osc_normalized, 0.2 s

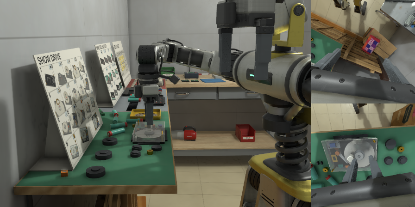R 369 -204 1077, 0 0 -100, 12 99 0, 30. L 310 239 1284, 0 0 -100, 0 100 0, 110. Base. Camera 608 734 1348, -26 -94 -22, -96 27 -2

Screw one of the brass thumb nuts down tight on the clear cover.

[0.065, 0.262, 0.002, -0.002, -0.001, 0.171, 0.46, 0.000, 0.000, 0.000, 0.000, 0.000, 0.000, -1.00, 0.000, 0.000, 0.000]
